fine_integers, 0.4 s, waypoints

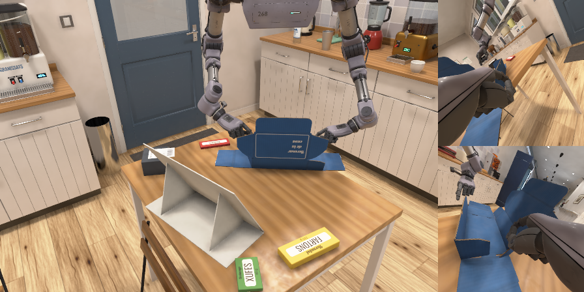R 139 -146 105, 4 33 -94, 61 74 29, 0, tips 33 78 95, 26 110 122, 5 40 64, -11 37 59, -27 36 54. L 49 257 20, 0 -35 -94, 1 94 -35, 0, tips 33 -78 94, 26 -110 121, 5 -40 64, -11 -38 59, -27 -36 55. Base. Camera 1379 -161 810, -86 -6 -51, -5 100 -4
13923,-14594,10522,-9811,-28607,-5098,0,3288,7823,9460,2647,11034,12158,500,4033,6423,-1121,3742,5914,-2678,3587,5434,4942,25670,1981,220,30907,-5501,0,3270,-7816,9427,2643,-10985,12130,500,-4011,6350,-1123,-3757,5889,-2685,-3624,5452,0,0,0

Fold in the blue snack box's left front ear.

14342,-14974,9122,-5938,-30534,-3597,0,3300,7837,9467,2611,11021,12163,500,3997,6447,-1109,3688,5964,-2669,3591,5425,5332,25890,1381,653,30939,-5523,0,3264,-7834,9418,2639,-10980,12132,500,-3960,6394,-1106,-3761,5882,-2656,-3632,5446,1,2,0
